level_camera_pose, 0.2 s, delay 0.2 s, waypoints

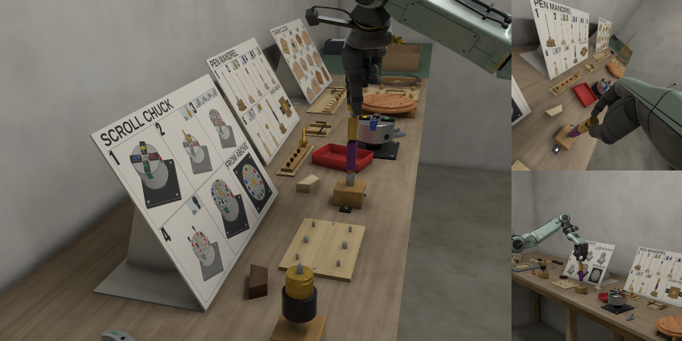R 189 249 947, 0 100 1, 18 -1 98, 8, tips 15 36 149, 25 71 150, 8 54 83, -13 50 75. Base. Camera 468, -1 38 92, 100 2 0
R547562487500600501518499598008t500500500i500500500m500500500r500500500 B500500500

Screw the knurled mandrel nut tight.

R547562487500600501518499598013t504496500i496505500
